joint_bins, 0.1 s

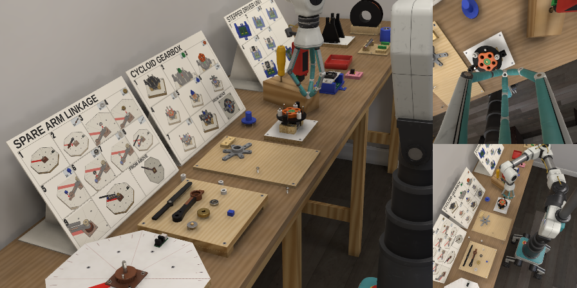R joints 88 67 -86 125 -92 91 21, 373 -228 114, -1 0 -100, -80 -60 1, 9, tips 0 -12 199, 10 6 199, -8 5 199. Torso joints 339. Camera -207 1316 770, 46 -77 -44, -87 -48 -6

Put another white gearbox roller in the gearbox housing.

126 126 127 127 126 127 132 0 128 128 128 128 128 128 128 128 128 128
